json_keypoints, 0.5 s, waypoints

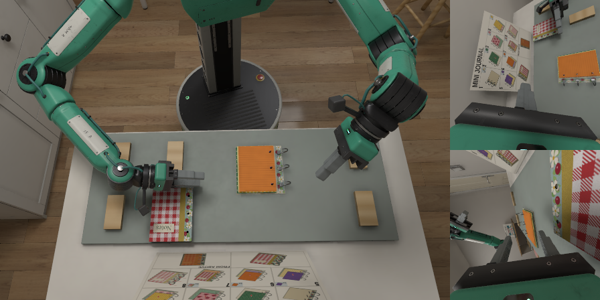R 591 -255 82, 25 92 -29, -8 -27 -96, 59. L 727 12 287, 28 -64 -71, -73 34 -59, 0. Base. Camera 883 -230 953, -38 8 -92, 29 96 -4
{"right": {"points": [560.8, -366.4, 115.9, 594.4, -244.7, 119.3, 587.8, -266.2, 44.0]}, "left": {"points": [692.9, 88.8, 372.4, 719.6, 15.2, 280.9, 734.3, 8.5, 292.8]}, "base": [0.0, 0.0, 0.000]}

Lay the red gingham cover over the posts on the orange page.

{"right": {"points": [582.5, -488.5, 128.7, 617.4, -364.9, 135.1, 609.3, -392.7, 47.1]}, "left": {"points": [692.8, 89.3, 372.2, 719.6, 15.6, 280.9, 734.3, 8.8, 292.8]}}
